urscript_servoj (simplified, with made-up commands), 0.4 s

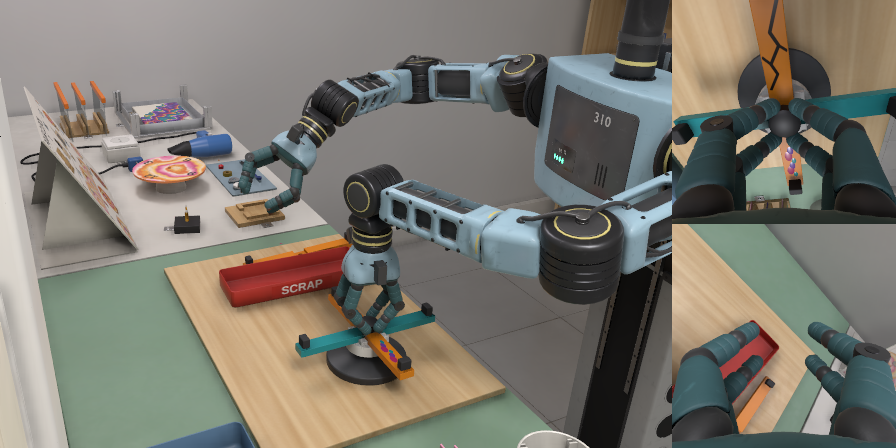R joints 58 71 -59 113 60 -48 81, 590 -269 202, 73 24 -64, 62 -63 47, 44, tips 19 -30 131, 19 30 131, -19 30 131, -19 -30 131. L joints 78 14 -85 81 -102 90 -117, 488 8 89, 0 0 -100, -100 4 0, 7, tips 19 12 130, 19 -11 130, -19 -10 129, -19 10 129. Torso joints 686. Base. Camera 868 852 697, -32 -84 -43, -94 35 2
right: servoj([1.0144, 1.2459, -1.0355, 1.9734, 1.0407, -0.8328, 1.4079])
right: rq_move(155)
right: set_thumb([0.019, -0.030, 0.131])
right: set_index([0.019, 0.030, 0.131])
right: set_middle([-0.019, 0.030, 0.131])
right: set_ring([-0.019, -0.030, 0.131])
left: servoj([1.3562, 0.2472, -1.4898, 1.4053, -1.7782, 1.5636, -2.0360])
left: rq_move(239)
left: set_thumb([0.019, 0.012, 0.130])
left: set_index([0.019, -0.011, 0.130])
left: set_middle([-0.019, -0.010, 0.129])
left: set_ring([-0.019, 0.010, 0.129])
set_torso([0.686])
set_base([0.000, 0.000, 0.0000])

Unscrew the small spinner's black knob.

right: servoj([1.0117, 1.2458, -1.0369, 1.9723, 1.0377, -0.8293, 1.4087])
right: set_thumb([0.019, -0.030, 0.130])
right: set_index([0.019, 0.030, 0.132])
right: set_middle([-0.019, 0.030, 0.132])
right: set_ring([-0.019, -0.030, 0.132])
left: servoj([1.3003, 0.2349, -1.4155, 1.3971, -1.8417, 1.6162, -1.0525])
left: rq_move(255)
left: set_thumb([0.019, 0.001, 0.125])
left: set_index([0.019, 0.005, 0.122])
left: set_middle([-0.019, 0.004, 0.123])
left: set_ring([-0.019, -0.005, 0.122])
set_torso([0.688])
